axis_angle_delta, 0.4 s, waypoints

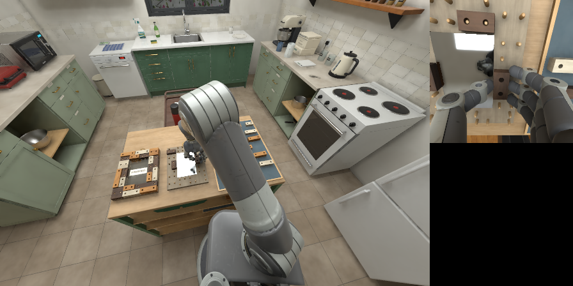R 499 292 63, 0 -3 -100, 24 -97 4, 24, tips 0 -25 176, 30 22 178, 0 22 178, -30 22 178. Base. Camera 15 160 814, 63 3 -78, 4 -100 0

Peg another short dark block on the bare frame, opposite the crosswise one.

position: 0.1 -0.1 -1.2; rotation: 0.67 0.75 0.03 0.3; gripper: 0.9; thumb: 0.0 0.8 -0.2; index: 0.0 -0.4 -0.1; middle: 0.0 -0.4 -0.1; ring: 0.0 -0.4 -0.1
